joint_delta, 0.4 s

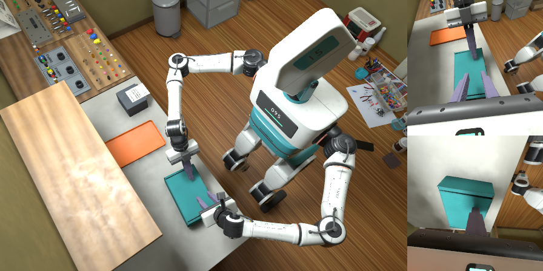R joints 81 42 -86 98 -83 62 -30, 493 -65 887, 7 50 -86, -99 14 0, 0. L joints 90 38 -93 82 -54 64 -65, 514 55 949, -8 -65 -75, -99 15 -3, 36. Torso joints 333. Base. Camera 752 282 2120, -31 -34 -89, -80 60 4

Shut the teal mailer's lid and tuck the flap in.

R493499490498494487497501 L538408466387453572527464 B500500500
